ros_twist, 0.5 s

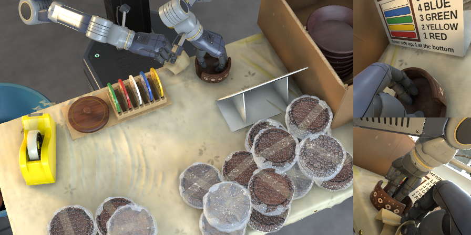R 454 -75 55, 38 47 -80, 56 56 60, 0, tips 16 35 125, 23 45 124, 6 46 125, -10 43 55, -22 42 50. L 516 25 24, 0 0 -100, -63 -78 0, 22, tips 15 -29 124, 21 -71 125, 3 -62 126, -10 -37 59, -21 -37 55. Camera 1363 -508 1408, -46 22 -86, 46 89 -2

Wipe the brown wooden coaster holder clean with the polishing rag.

right_twist: {linear: {x: 0.000, y: 0.000, z: 0.000}, angular: {x: 0.00, y: 0.00, z: 0.00}}
right_gripper: {position: 0.000}
right_thumb: {thumb_x: 0.000, thumb_y: 0.000, thumb_z: 0.000}
right_index: {index_x: 0.000, index_y: 0.000, index_z: 0.000}
right_middle: {middle_x: 0.000, middle_y: 0.000, middle_z: 0.000}
right_ring: {ring_x: 0.000, ring_y: 0.000, ring_z: 0.000}
right_little: {little_x: 0.000, little_y: 0.000, little_z: 0.000}
left_twist: {linear: {x: -0.003, y: 0.002, z: 0.006}, angular: {x: 0.00, y: 0.00, z: -0.50}}
left_gripper: {position: 0.022}
left_thumb: {thumb_x: 0.000, thumb_y: 0.000, thumb_z: 0.000}
left_index: {index_x: 0.000, index_y: 0.000, index_z: 0.000}
left_middle: {middle_x: 0.000, middle_y: 0.000, middle_z: 0.000}
left_ring: {ring_x: 0.000, ring_y: 0.000, ring_z: 0.000}
left_little: {little_x: 0.000, little_y: 0.000, little_z: 0.000}
